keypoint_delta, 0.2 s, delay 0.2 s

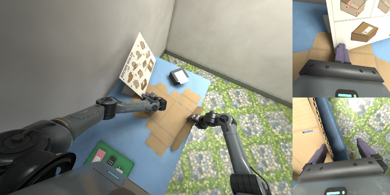R 367 863 133, -7 99 7, 77 10 -63, 94. L -21 841 347, -60 58 56, 68 -1 73, 0. Base. Camera 1673, 0 93 36, 100 0 0

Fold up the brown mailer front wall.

R507516481520515482519489479 L476511512497497502492496494
